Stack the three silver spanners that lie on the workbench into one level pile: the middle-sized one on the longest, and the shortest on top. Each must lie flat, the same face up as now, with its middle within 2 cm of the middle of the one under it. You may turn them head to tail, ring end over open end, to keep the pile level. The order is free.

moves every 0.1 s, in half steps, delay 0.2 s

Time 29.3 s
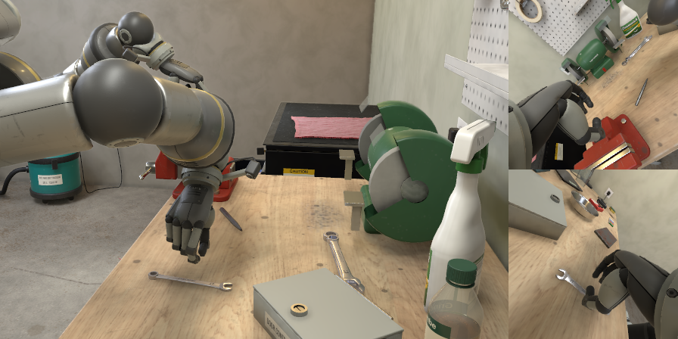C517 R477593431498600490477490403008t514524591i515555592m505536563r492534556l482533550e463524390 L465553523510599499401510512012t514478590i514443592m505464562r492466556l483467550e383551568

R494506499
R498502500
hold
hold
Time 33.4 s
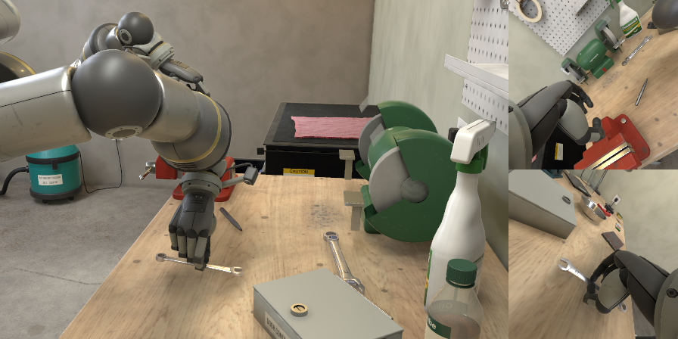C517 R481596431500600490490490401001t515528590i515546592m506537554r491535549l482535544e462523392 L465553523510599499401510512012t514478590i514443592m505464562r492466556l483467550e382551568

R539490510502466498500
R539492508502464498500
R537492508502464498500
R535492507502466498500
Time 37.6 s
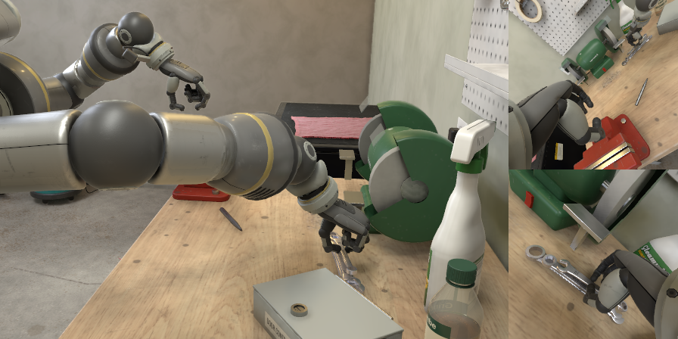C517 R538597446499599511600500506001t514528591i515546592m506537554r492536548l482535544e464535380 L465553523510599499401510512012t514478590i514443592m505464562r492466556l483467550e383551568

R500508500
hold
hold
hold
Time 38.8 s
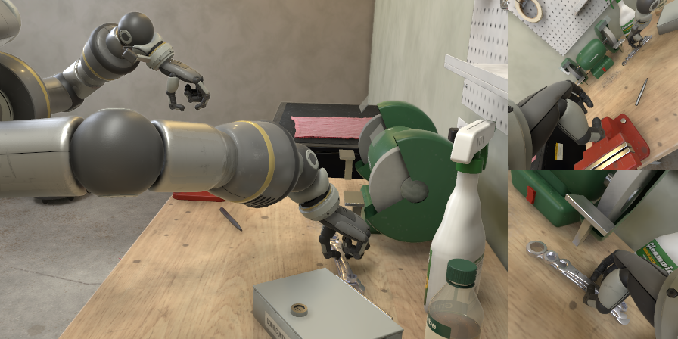C517 R537600446498599512600501507003t514527590i516547592m506537554r492536548l482535544e464536380 L465553523510599499401510512012t514478590i514443592m505464562r492466556l483467550e383551568

R500500500t500496500m500500505r500499504l500500503
Rt500499500r500499503
Rm500500505r500498503l501498504
R500496500t500501500m500499504r500498503l500499502
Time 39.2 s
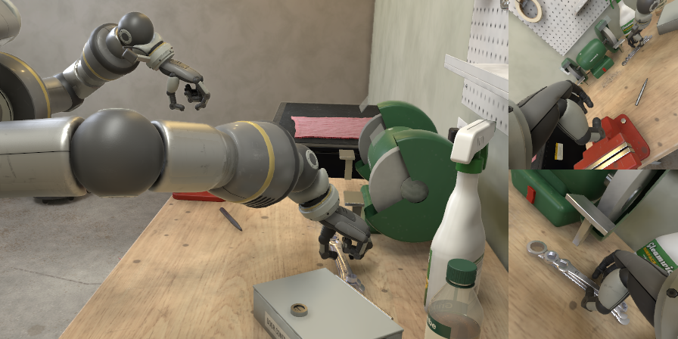C517 R537600446498599512600501507011t514522591i515554592m506537556r492535549l482535545e464536380 L465553523510599499401510512012t514478590i514443592m505464562r492466556l483467550e383551568

R500490500
R500480500r500500502l500500501
R500472500
R498462500498500498500r500501501
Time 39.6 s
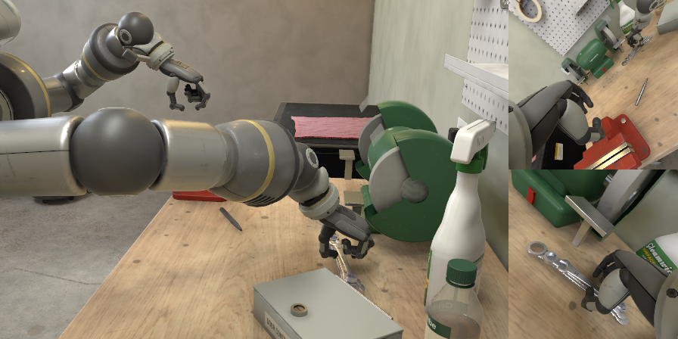C517 R538599446498599512600501507011t514523591i515556592m506536562r492533553l482533548e464536380 L465553523510599499401510512012t514478590i514443592m505464562r492466556l483467550e383551568

R496454499495500495500r500501501l500500501
R494440501491500491500
R488432500488500488500r500500501
R486436500488500488500e488446502
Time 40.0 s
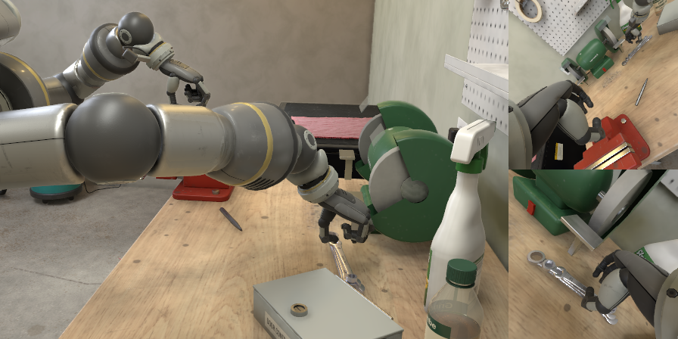C517 R537591446500599511600499507011t514523591i515556592m506536562r492534554l482533549e464531380 L465553523510599499401510512012t514478590i514443592m505464562r492466556l483467550e383551568

R488448500489500490500
R492462501493500495500
R494476501496500497500
R498488500
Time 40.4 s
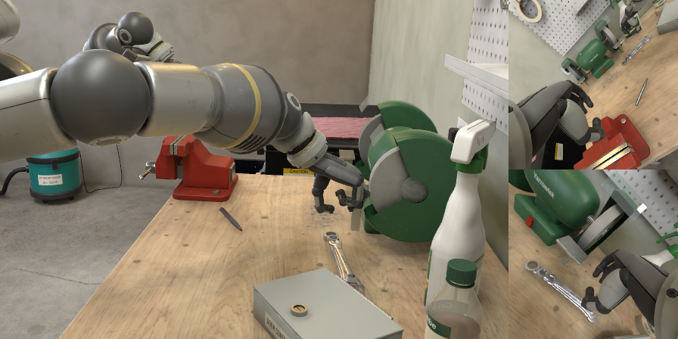C517 R535578446509600502599491508011t514523591i515556592m506536562r492534555l482533550e461521380 L465553523510599499401510512012t514478590i514443592m505464562r492466556l483467550e382551568

hold
R500500500
hold
hold
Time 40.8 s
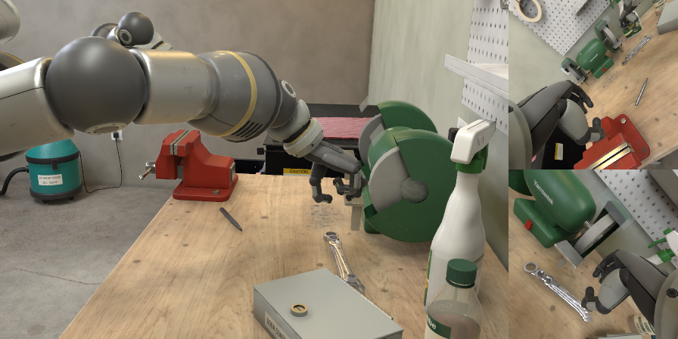C517 R534574446510599500599490508011t514523591i515556592m506536562r492534555l482533550e461519380 L465553523510599499401510512012t514478590i514443592m505464562r492466556l483467550e382551568

hold
hold
hold
hold
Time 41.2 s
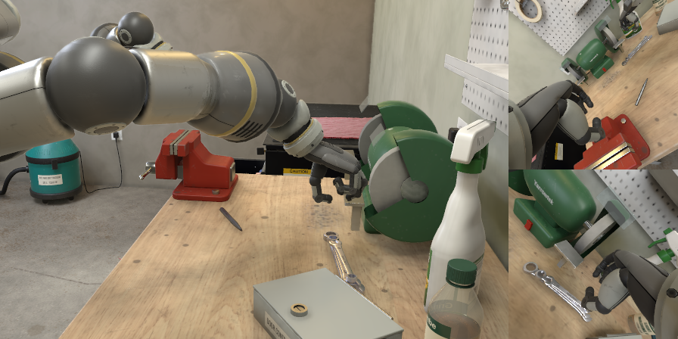C517 R534574446510600501599490508011t514523591i515556592m506536562r492534555l482533550e461519380 L465553523510599499401510512012t514478590i514443592m505464562r492466556l483467550e382551568

hold
hold
hold
hold
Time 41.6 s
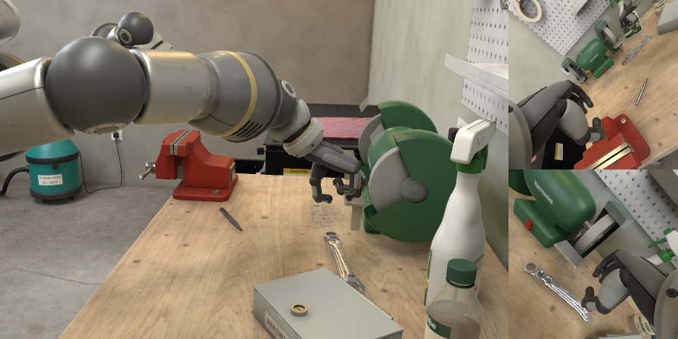C517 R534574446510600501599490508011t514523591i515556592m506536562r492534555l482533550e461519380 L465553523510599499401510512012t514478590i514443592m505464562r492466556l483467550e382551568

done
